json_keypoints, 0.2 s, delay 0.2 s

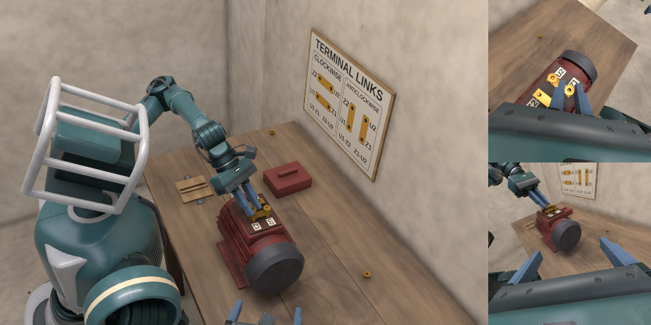R 297 -290 229, 57 75 -34, 81 -58 7, 110. L 390 -13 226, 29 -58 -76, -89 -45 0, 18. Base. Camera 37 -758 1074, 31 70 -65, 92 -40 0
{"right": {"points": [229.3, -380.7, 270.1, 244.3, -252.9, 224.5, 349.9, -328.1, 234.1]}, "left": {"points": [355.0, 56.1, 317.7, 372.5, -21.8, 226.1, 406.7, -4.5, 226.0]}, "base": [0.0, 0.0, 0.000]}

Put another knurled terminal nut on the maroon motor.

{"left": {"points": [354.8, 55.6, 306.5, 380.5, -18.1, 214.7, 398.3, -9.0, 214.6]}}
